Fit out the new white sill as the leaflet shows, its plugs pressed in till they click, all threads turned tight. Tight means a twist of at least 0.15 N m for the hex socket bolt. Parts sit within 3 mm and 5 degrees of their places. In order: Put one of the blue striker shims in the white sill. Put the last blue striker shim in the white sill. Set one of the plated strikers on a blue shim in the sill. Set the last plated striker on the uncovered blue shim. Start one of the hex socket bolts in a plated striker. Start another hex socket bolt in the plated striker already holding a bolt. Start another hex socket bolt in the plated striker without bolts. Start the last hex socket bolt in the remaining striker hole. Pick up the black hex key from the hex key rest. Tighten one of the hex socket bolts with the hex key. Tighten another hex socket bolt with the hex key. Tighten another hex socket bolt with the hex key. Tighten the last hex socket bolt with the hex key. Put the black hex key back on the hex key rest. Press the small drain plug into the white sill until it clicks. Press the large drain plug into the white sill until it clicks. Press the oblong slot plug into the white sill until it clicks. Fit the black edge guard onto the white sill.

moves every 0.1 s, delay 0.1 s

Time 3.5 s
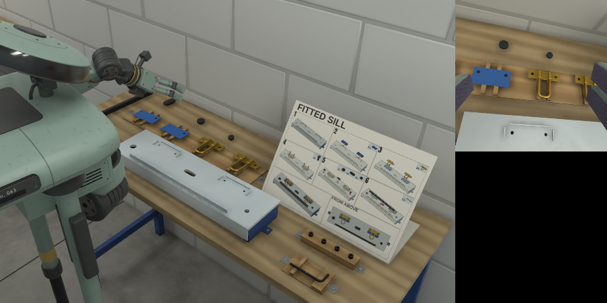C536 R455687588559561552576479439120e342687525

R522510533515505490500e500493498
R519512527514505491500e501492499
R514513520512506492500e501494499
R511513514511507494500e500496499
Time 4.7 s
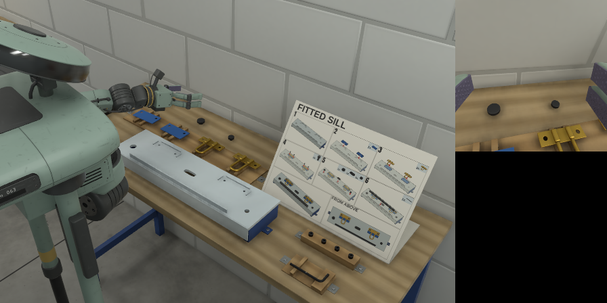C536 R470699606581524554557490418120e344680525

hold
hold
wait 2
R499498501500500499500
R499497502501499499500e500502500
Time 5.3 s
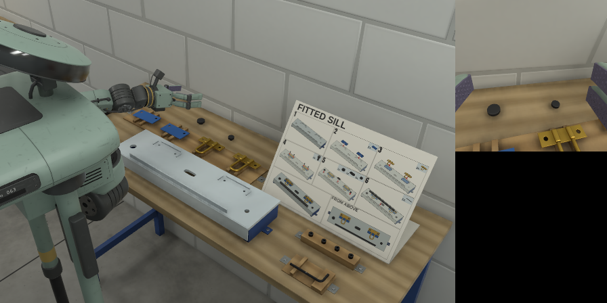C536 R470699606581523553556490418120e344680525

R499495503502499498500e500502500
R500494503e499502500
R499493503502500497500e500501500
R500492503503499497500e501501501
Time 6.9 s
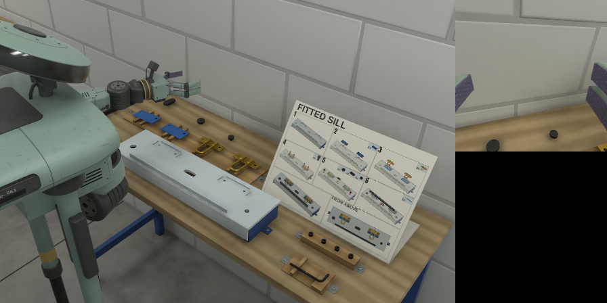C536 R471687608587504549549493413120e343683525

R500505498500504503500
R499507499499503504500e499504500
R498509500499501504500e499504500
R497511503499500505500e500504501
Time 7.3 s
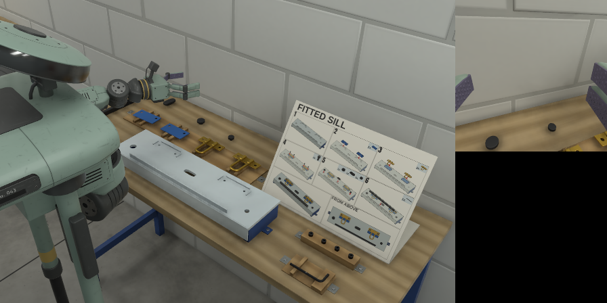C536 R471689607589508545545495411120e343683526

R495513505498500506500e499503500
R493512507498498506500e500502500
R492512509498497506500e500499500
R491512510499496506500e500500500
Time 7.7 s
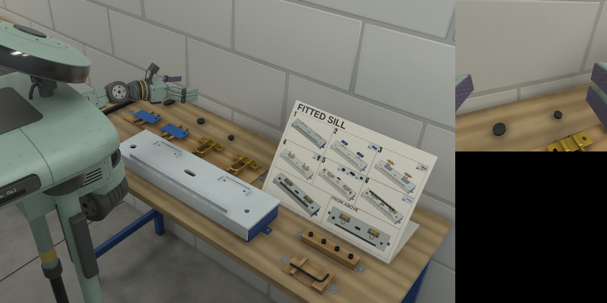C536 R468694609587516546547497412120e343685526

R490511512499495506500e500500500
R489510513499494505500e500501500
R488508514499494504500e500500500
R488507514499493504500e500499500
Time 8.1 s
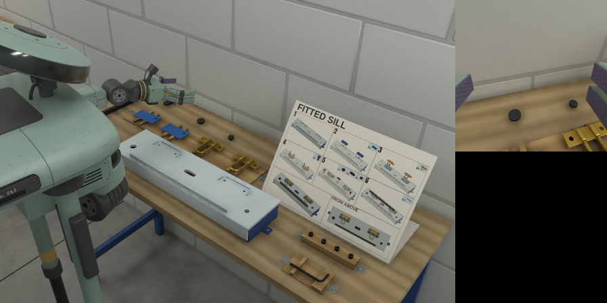C536 R465698614583522551553499415120e343686526

R488506514499493504500e500499500
R489504513500493503500e500500500
R489503512500494502500
R490502511501494501500
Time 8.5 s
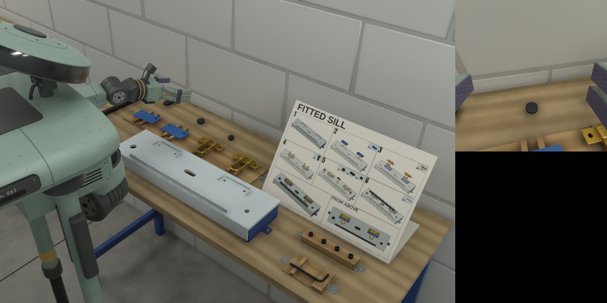C536 R459700620576527560561501421120e343686526

R491501510501495501500
R493500508501496501500e500499500
R494499507500496501500e500498500
R495499505
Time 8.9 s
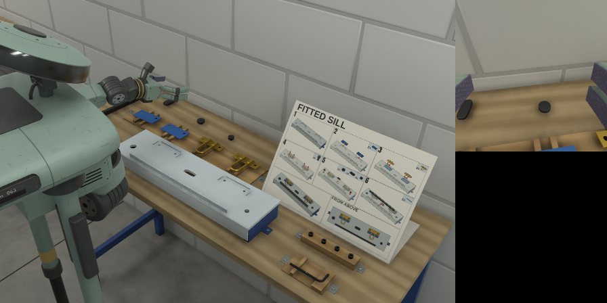C536 R456701624572527564566503425120e343687526

R497500503500498500500
hold
hold
hold
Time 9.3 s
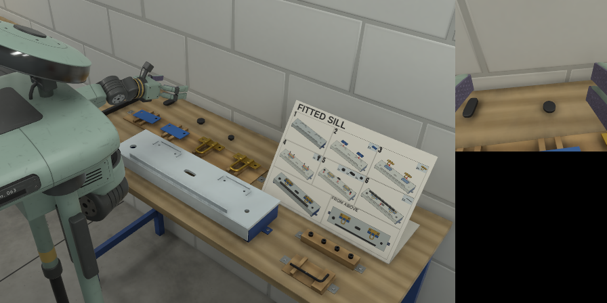C536 R455701625570527566568503427120e343688526

R494503497498498504500e498490495
R487507494496496508500e499478491
R480510491494493512500
R477512490493492514500
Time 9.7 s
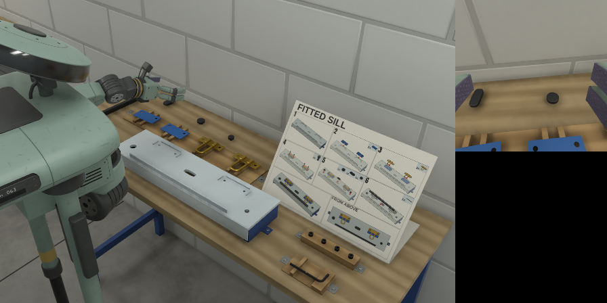C536 R451703623565535568571506430120e342684524

R475512490493491516500
R475513489493491516500
R474513489494490516500e502481492
R475513489494490516500e502490497
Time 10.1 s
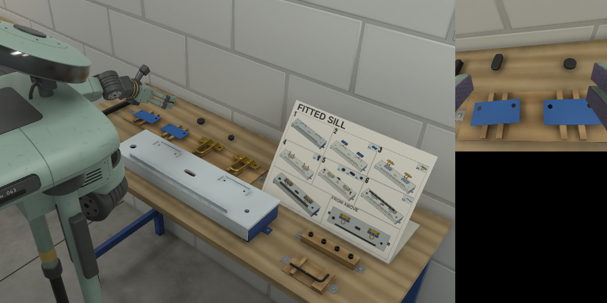C536 R441708619546554571577516438120e343671519

R475513490494490516500e502496501
R474512489495489516500e504494502
R474512489495489516500e503498505
R476512489496490515500e504496505
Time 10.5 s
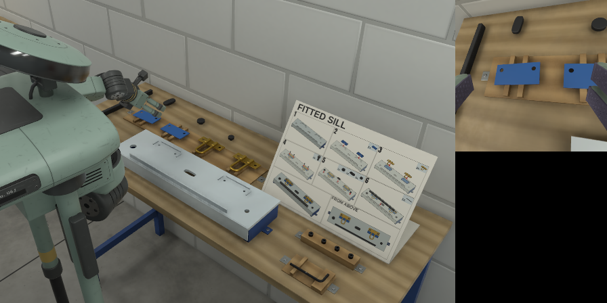C536 R431712615525565572580528447120e343669518

R481510492497492513500e505495506
R486508494498493509500e504498506
R493503497499496505500e502501505
Re501500502
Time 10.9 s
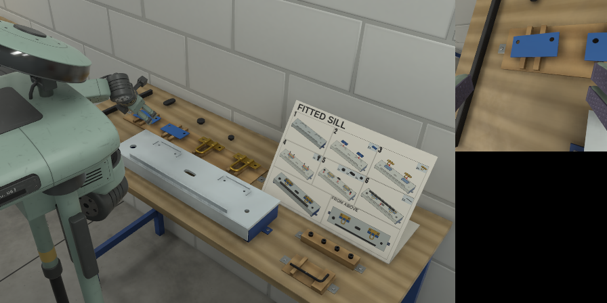C536 R423717611502571571580541456120e345668520

hold
hold
R500504506494500500493
R499509512487500500500
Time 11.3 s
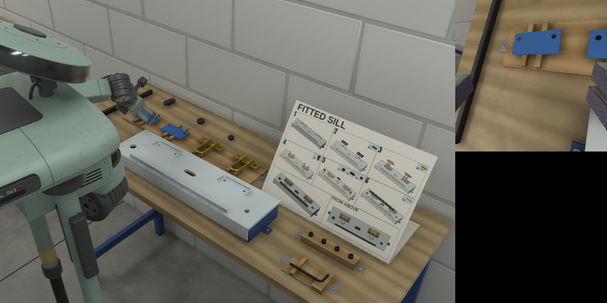C536 R422717611501571570580542456120e345668520

R500514520479500500500
R500518525473500500500
R500519528469500500500
R500519527469500500500
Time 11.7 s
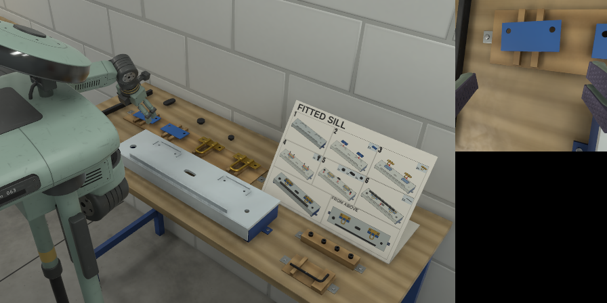C536 R422723620501590544580526445113e352667531

R500518526472499501500
R500518523476499501500
R500521516482499501500
R499523509490500500500
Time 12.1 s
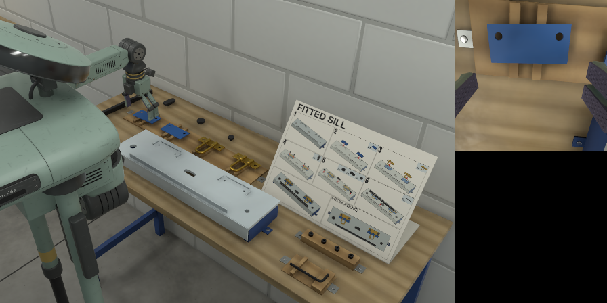C536 R423731630500600505580503440113e369673551

R498520504497500500500
R499516502500499500480
R500509501
hold
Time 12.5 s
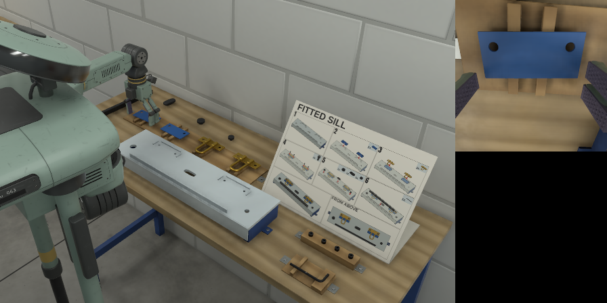C536 R423739632501600499580499440109e374678556

R499500500
hold
hold
R500500500500500500493
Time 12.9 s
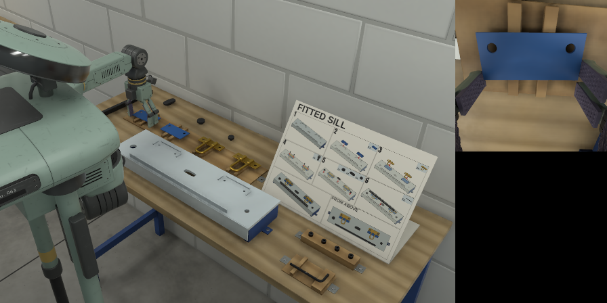C536 R422739632500600500580500440099e374678555

R500500500500500500504
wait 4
R500487500
R500473499
R503456494502501500500
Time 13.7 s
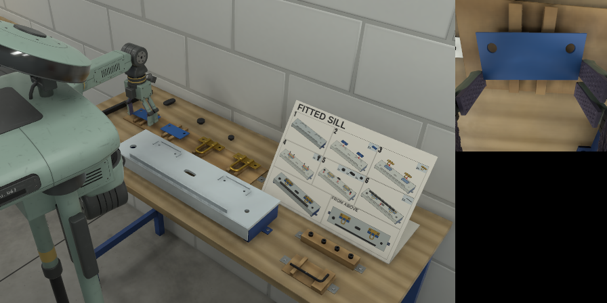C536 R422736632500600500580500440099e374678555

R508449487505501500500
R515457474510501499500
R523471462513501498500e472488474
R527485454514502498500e470501476
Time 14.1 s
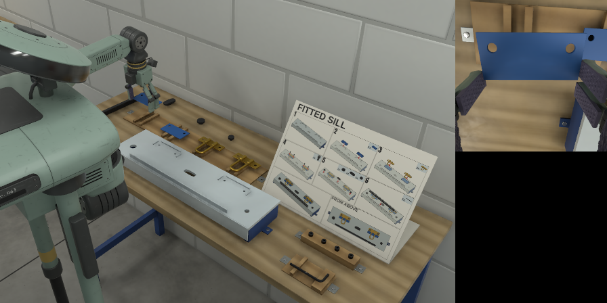C536 R426719626501600508579504439099e371667549

R530493450512502498500e475501478
R531499447505502499500e487496486
R533501444499502500500e497505500
R532502444491502501500e507508511
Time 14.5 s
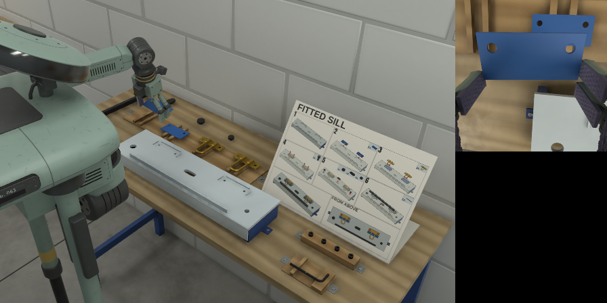C536 R439714603503597525578513439099e361666541

R530503447485502502500
R527504452483502502500
R525506457484502502500
R519510467489501501500
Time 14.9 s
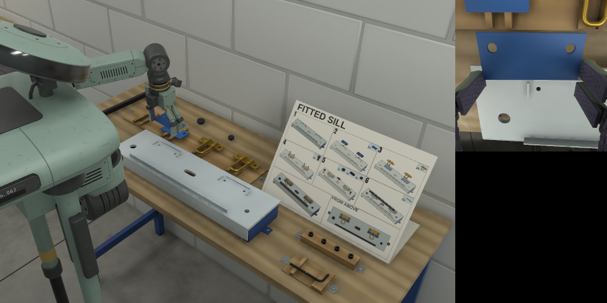C536 R449715584501600510576505435099e365667545

R512512479
R506509490
hold
hold
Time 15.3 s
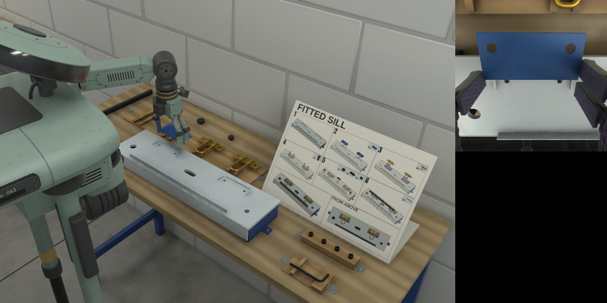C536 R455719574500600500575500434099e368667548

hold
R493504491
R485508482499500500500
R480511475
R480512475
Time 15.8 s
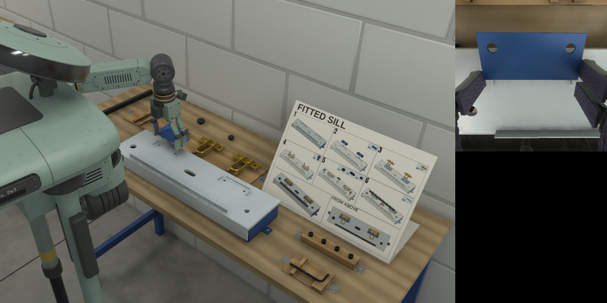C536 R452721570500600500575500434099e365668546

R487514482499499500500
R494514492
R499509498
R500504500
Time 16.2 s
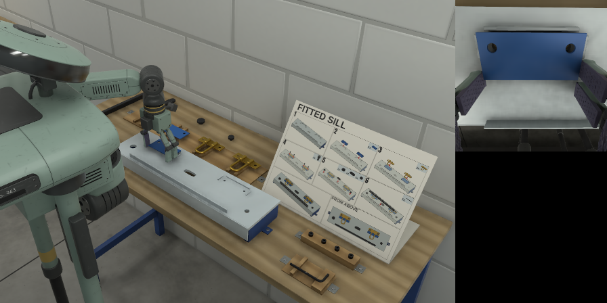C536 R446726563501600499576499435099e358671541

hold
hold
R500501500499500500510
hold
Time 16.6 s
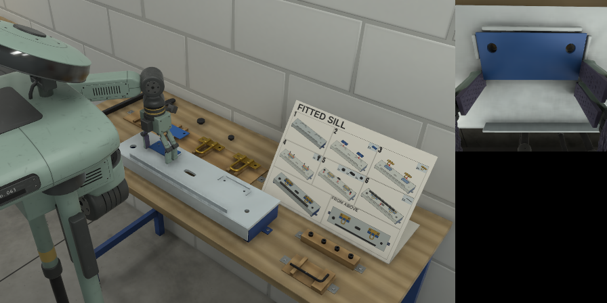C536 R446727563500600499576499435099e359671541

hold
hold
hold
hold
R500489500
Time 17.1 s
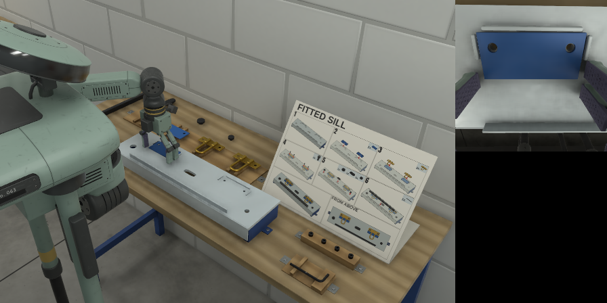C536 R446728563500600498576499435109e359671541

R500476501501500500504
R500462504504500499500
R501456508508500498500
R501460517516500497500
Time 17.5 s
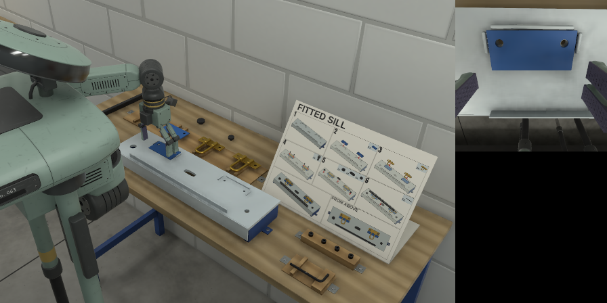C536 R446719564501600501576500435113e359668540

R501472524523500495500
R501486529528500493500
R501495531530500493500
R502504533528500494500
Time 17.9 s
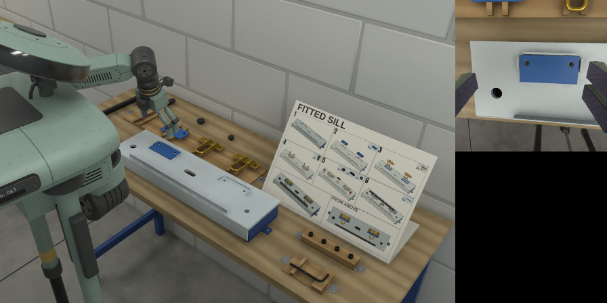C536 R447707571506597525576511436113e355664533

R503511534526500494500
R502523534518501495500
R502531531510501497500
R501530524
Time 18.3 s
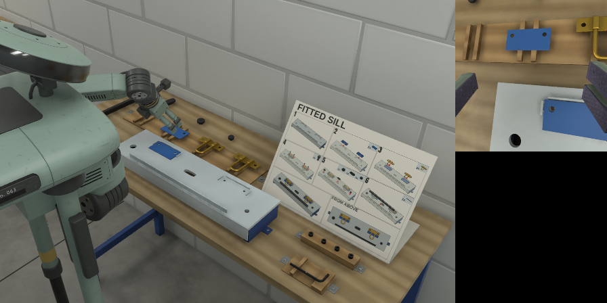C536 R448710586515579560578528444113e350669530

R501521515
R500511507
hold
hold
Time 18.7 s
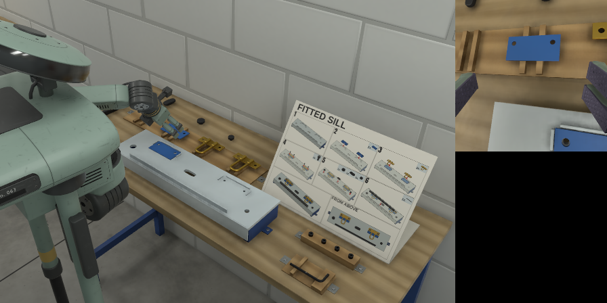C536 R448719594516576563578529445113e351674533

hold
R500504505493500502500
R501509511485500504500
R502515518475500506500
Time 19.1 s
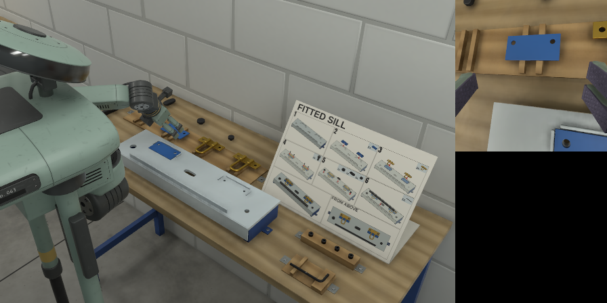C536 R448720594515579560578528444113e351674534

R503518522469500508500e535503538
R503518524467500508500e543506542
R503519521469500507500
R502521516478500505500
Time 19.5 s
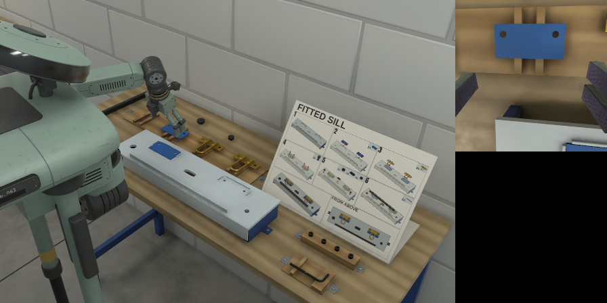C536 R449726602507595529576514436113e365675548

R501524510487500504500
R500522505494499502500
R500518502498499501480
R499510500
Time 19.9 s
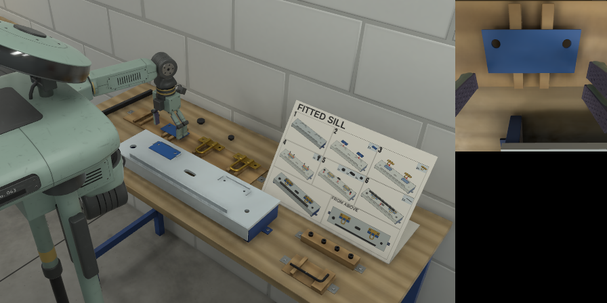C536 R450736607500600499576499434113e375679557

hold
hold
hold
hold
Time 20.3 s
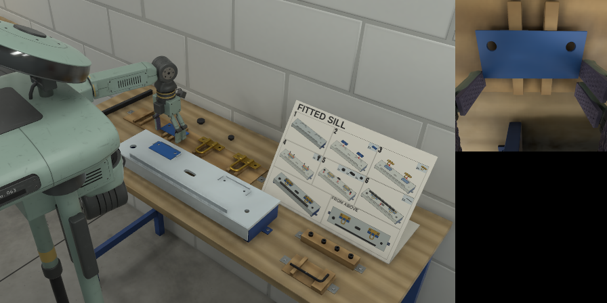C536 R450739607500600500576500435100e375680557

hold
R501499500500500500493
R501500500500500500504
R500500500
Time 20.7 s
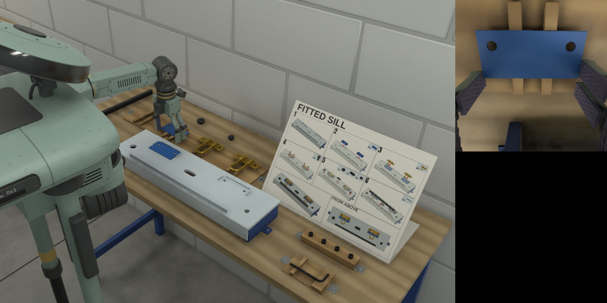C536 R450739607500600500576500435099e375680557

hold
hold
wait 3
R500488500
R501473499501500500500
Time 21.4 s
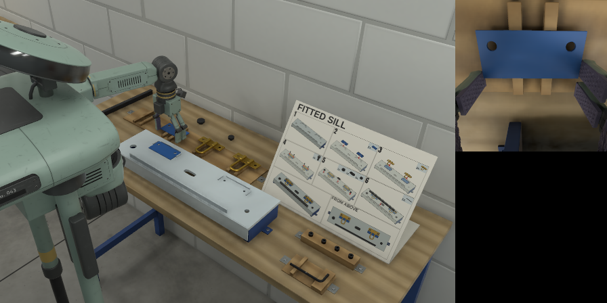C536 R450738607500600500576500435099e375680557

R505457495503500498500
R510450488505500497500
R518456477509500494500
R526468467513500492500
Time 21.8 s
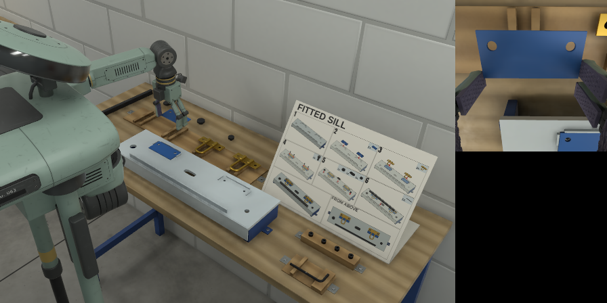C536 R453721604503600506576501435099e375673554

R531483462516500490500
R533492459517500489500
R534497457515501489500
R535498455512501491500e500495498
